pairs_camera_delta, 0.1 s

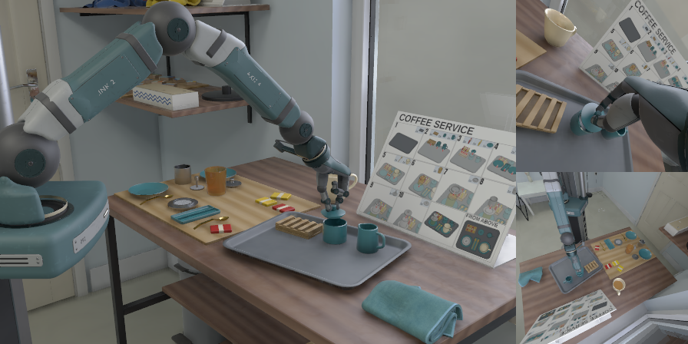R 179 78 1411, 2 96 29, 87 -16 47, 2, tips 15 35 124, 16 58 125, 7 45 63. Base. Camera 586, -2 -96 -29

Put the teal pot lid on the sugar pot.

position x=+3 y=+1 z=-3 rotation rx=-0.2 ry=+0.1 rz=-0.2 grip=-2 thumb thumb_x=+2 thumb_y=+11 thumb_z=-3 index index_x=+1 index_y=-10 index_z=-3 middle middle_x=+0 middle_y=+0 middle_z=+0 | base forward=+0 left=+0 turn_left=+0.0
